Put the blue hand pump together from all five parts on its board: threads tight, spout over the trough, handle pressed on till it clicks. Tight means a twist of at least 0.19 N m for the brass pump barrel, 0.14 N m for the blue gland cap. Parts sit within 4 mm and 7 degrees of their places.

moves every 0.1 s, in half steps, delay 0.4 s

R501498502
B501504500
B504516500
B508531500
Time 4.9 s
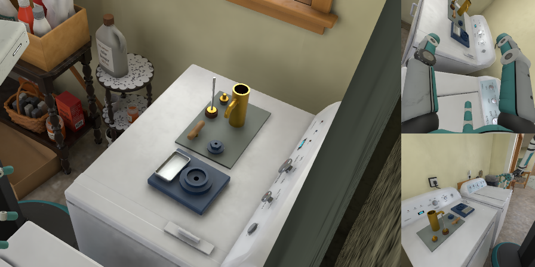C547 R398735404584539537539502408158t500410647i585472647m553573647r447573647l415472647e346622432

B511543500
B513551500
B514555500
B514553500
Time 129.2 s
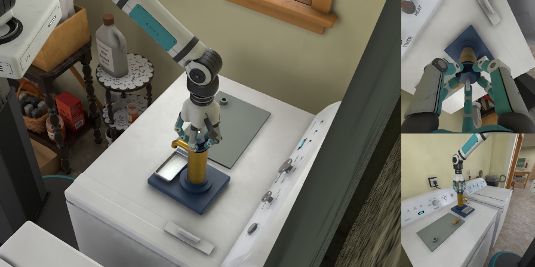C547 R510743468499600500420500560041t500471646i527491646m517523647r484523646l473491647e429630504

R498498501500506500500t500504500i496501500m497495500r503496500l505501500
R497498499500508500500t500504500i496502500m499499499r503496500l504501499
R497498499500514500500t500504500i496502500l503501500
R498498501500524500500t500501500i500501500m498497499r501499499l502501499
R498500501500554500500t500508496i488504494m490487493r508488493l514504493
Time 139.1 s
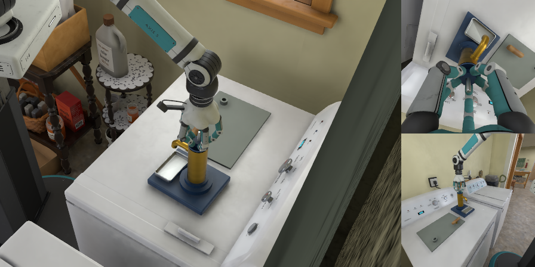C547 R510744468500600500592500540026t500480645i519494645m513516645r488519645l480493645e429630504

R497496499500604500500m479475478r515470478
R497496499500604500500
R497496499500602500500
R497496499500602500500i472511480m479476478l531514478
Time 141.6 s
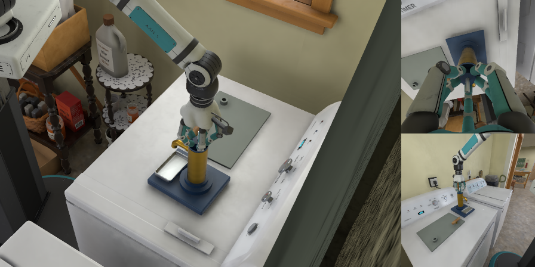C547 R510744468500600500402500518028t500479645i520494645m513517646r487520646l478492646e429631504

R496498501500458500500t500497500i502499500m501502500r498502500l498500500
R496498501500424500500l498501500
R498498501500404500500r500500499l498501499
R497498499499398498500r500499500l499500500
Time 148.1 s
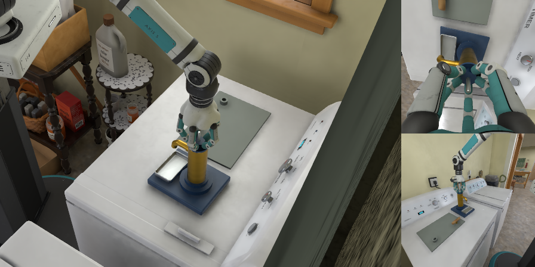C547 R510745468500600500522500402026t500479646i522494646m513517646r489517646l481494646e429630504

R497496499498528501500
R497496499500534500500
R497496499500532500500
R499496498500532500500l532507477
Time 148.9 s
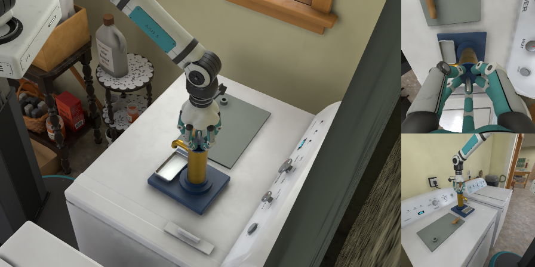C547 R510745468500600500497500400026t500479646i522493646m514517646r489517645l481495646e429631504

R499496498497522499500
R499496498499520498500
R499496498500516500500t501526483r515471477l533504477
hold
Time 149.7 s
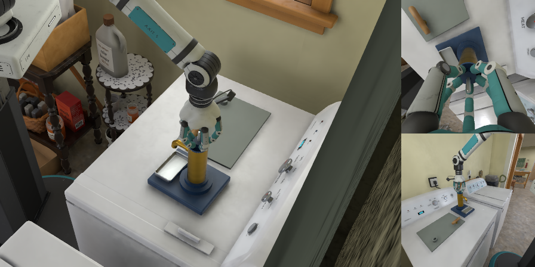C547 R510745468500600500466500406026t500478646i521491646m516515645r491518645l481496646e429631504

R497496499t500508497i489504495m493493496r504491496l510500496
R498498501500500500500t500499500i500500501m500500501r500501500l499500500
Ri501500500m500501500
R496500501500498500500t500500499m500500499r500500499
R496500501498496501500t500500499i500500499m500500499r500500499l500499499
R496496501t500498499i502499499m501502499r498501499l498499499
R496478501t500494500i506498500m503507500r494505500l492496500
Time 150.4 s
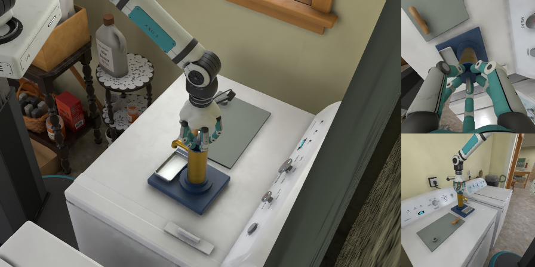C547 R510744468500600501467501406030t500476647i522491647m516516647r490520646l479496647e429630504

R496456499t500490500i511497500m505512500r491508501l489494500
R497442499t500489500i512497500m506512501r490510501l488494501
R497438503502496499500t500489500i512498500m506511501r491510501l488495501
R498448513502484499500t500489500i511498500m506510500r492509500l489496500
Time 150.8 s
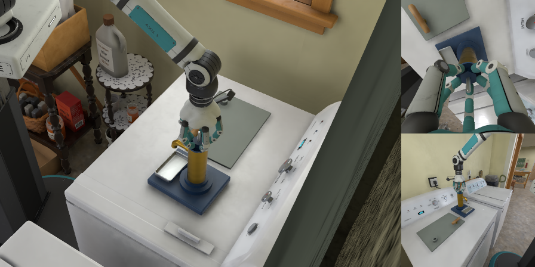C547 R510743468500600500468500405035t500473646i525490646m518519646r488521645l476495646e429629504

R496462526500470500500t500489500i511497500m506510500r492509500l489496500
R495486539500464500500t500489500i511496500m506510500r493509500l489496500
R495504545500464500500t500489500i511496500m507510500r493510500l489496500
R495516545500464500500t500489500i511496500m507509500r493510500l488496500
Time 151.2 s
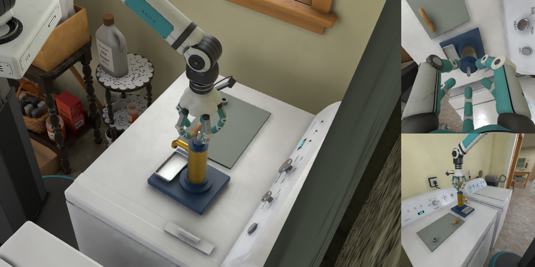C547 R509732468500600500471500404061t500461646i538488646m524531646r478531646l464489647e426626506

R495518544500462500500t500491500i509497500m505507500r494508500l491497500
R493522544500462500500i505499500l494498500
R495522544500464500500
R494524542500464500500
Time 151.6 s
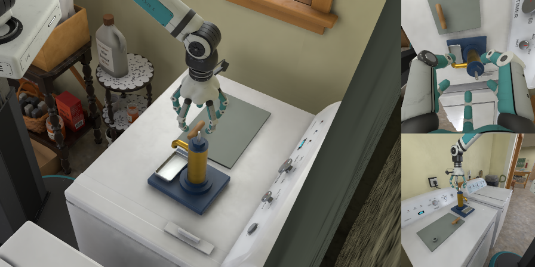C547 R509731477500600500497500400089t500447647i550483646m531543646r470542646l451484646e424622509

R496526541500464500500
R495526539500464500500
R494526540500464500500
R494528540502464499500
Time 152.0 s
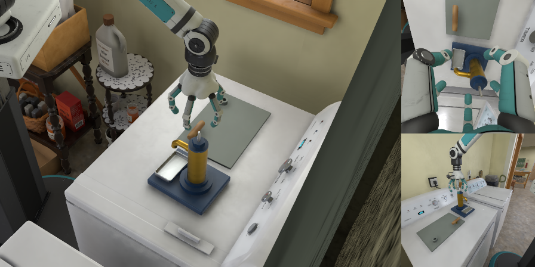C547 R508736488500600500528500404103t500440647i557482646m535548646r465548646l443482646e425621514

R494528540502464499500
R495528539500464500500
R495528537500464500500
R495530537500464500500
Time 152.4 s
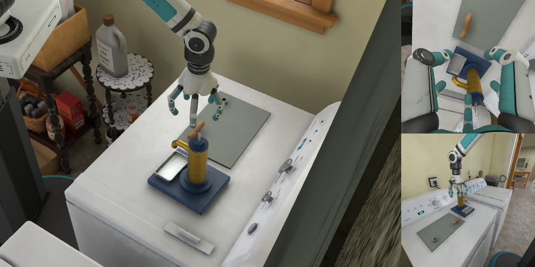C547 R508742495500600500550500414103t500440646i557482646m535548646r465548646l443482646e426621517

R496532535500464500500
R496534535500462500500
R496534533502462499500
R494534533502464499500
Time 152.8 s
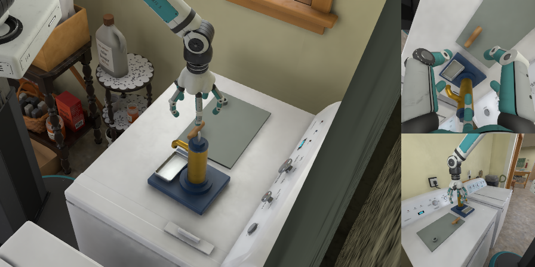C547 R507749505500600500574500433103t500440646i557482646m535548646r465548646l443482646e428623521

R495536531500464500500
R496538526500464500500
R498540526500464500500
R494542523500464500500
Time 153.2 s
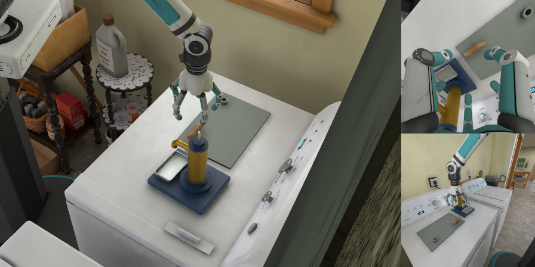C547 R507756512500600500589500454103t500440646i557482646m535548646r465548646l443482646e431625523

R495542518501464497500
R496544514502464499500
R497542509500466500500
R497534503500476500500
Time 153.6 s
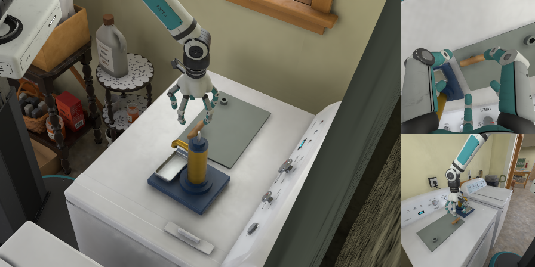C547 R506765518499600500598501479103t500440646i557482646m535548646r465548646l443482646e434630526

R498524501500486500500
R497512499
R497504499
hold
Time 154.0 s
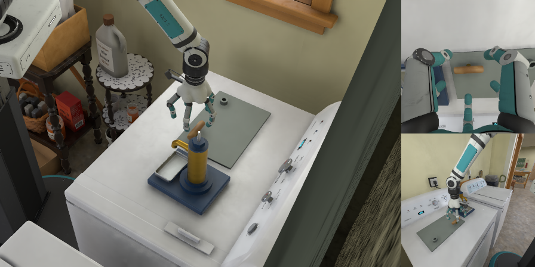C547 R506775521499600500600501505103t500440646i557482646m535548646r465548646l443482646e438635527

hold
hold
hold
hold
R497498497
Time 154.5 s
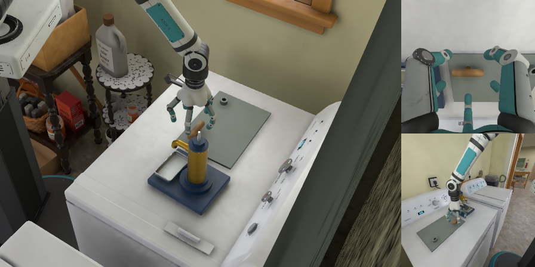C547 R506778521499600500600501509103t500440646i557482646m535548646r465548646l443482646e440638527

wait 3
R499512496t500501500i499500500m500499500r500499500l501500500
R499526496t500507500i491503500m494492500r506492500l509503500
R497536497501500497500t500502500i498500500m499499500r501499500l501500500
R497536499t500505500i494502500m496495500r504495500l506502500
R497530499t500499500i502499500m502502500r499502500l498499500
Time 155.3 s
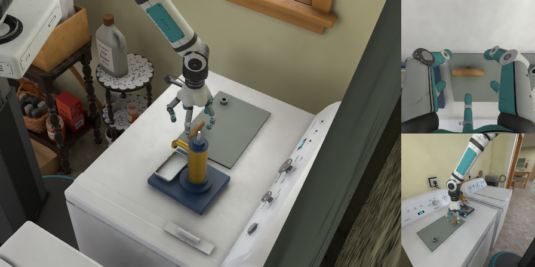C547 R506778521499600500600501509103t500440646i557482646m535548646r465548646l443482646e440638527

R497522499500500500500
hold
Rr499501500
R497498499
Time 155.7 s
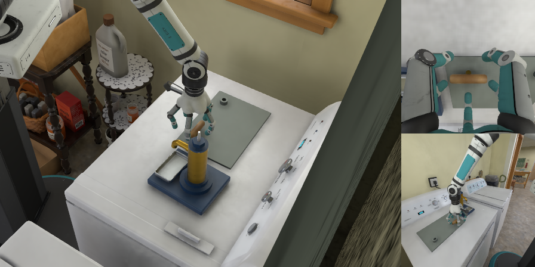C547 R506786521500600500600500509093t500445647i551483647m532544647r468544646l448483647e443644526

hold
Rt500502500i498501500m499499500r501498500l502501500
Rt500505500i495502500m497496500r503496500l505502500
R497500499t500509500i492503500m495493500r505493500l508503500
Rt500510500i490503500m493491500r506492500l510503500
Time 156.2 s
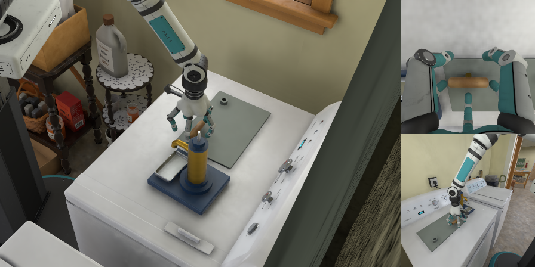C547 R506788521500600500600500509097t500443647i554483646m534546647r467546646l446482647e443645526

Rt500507499i490503499m493491499r506491499l510503499
Rt500515495i478507493m485480493r514481493l524508493
Rt500523491i467511486m477469485r520472486l537513485
Ri473509488
Rt500489505i515495506m495499501r491513506l502504501
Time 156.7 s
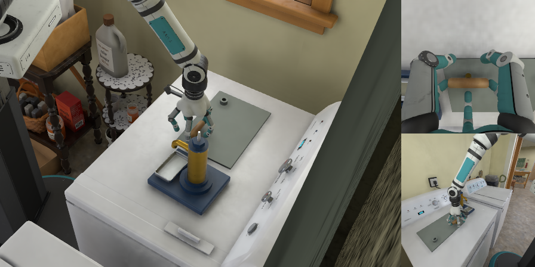C547 R506788521500600500600500509081t500453647i545485647m530541647r472539646l452484647e443645526

Rt500482508m493500501r484523510l500508501
Rt500484506m492500501r481526510l500510501
Rm491498500r493510503l503508500
Rm489497499r499500500l505508499
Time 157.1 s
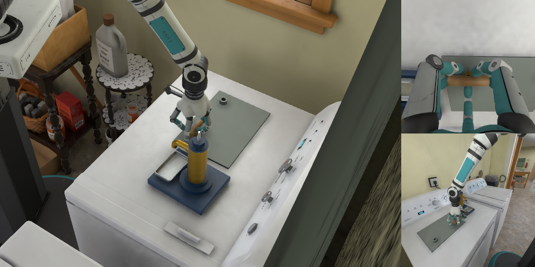C547 R506788521500600500600500509047t500474639i517495636m534534645r488517637l458479646e443645526

Rm488497499r503496499l506508499
Rm488496498r502497499l508508498
Rm488495498
Rm488493498l510508498
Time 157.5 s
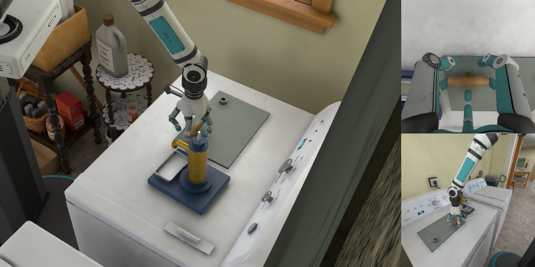C547 R506788521500600500600500509079t500456647i541487647m532538647r471540648l453484648e443645526

R497494499m487492497l512508497
R497476497m487491497l513508497
R498454494m487490497l514508497
R498428488m487489496l515508496
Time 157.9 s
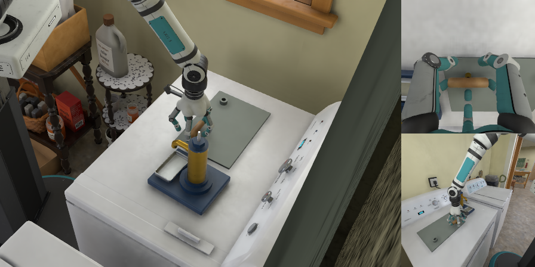C547 R506788521500600500600500509076t500456647i542487647m529540648r473536647l452485648e443645526

R497412478499500498500m487488496l516509496
R497404463m486487496l517509495
R497406451m486486495l518509495
R501408441499502498500m486485495
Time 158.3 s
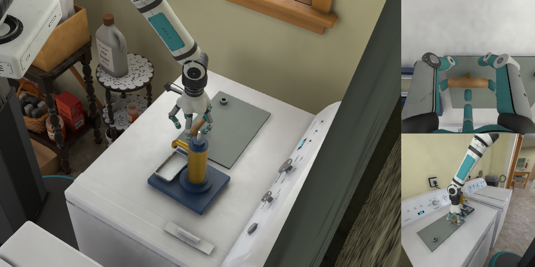C547 R506783521500600500600500509076t500456647i542487647m528541648r474536647l452485648e442641526

R501412437m485484495l519510495
R498414432m485484494l520511494
R497418430499500498500m484483494
R498420427m483483494l521512494
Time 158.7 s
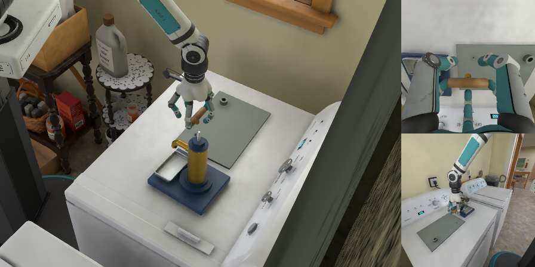C547 R506764513501600500600499509076t500456647i542487647m528541647r474536647l453484647e434629524

R500420425m482483493l522512493
R499422423499500498500m481482493
R499426423l523513492
R499434423499502498500m480481492l524513492
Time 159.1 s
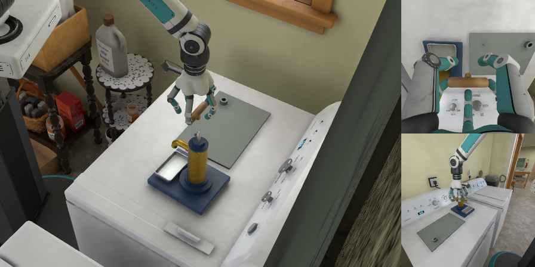C547 R506743497503600500600497508076t500456647i542487647m530539647r474536647l453484647e424619517

R499448429m479481492
R498476440l525514492
R499500456m478480491l526514491
R499516477m477480491
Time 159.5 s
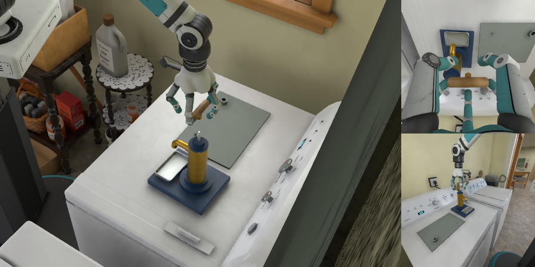C547 R507727481505600500600496508076t500456647i542487647m530539647r474536647l454484647e419616512

R498518494m477479490l527515490
R496510499m476479490
R496502501m476478489l528516490
R498500501499500498500m475478489
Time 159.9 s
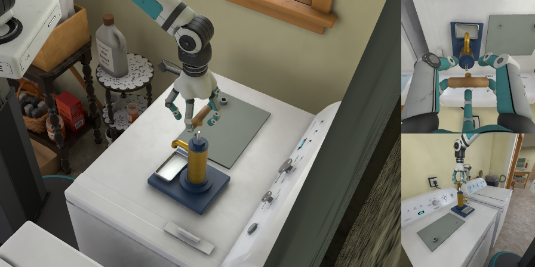C547 R507723470505600500600495507076t500456647i542487647m530539647r474536647l454484647e419618508

Rl529516489
Rm474477488l530517489
Rm473477488l530517488
Rm473476488l531518488
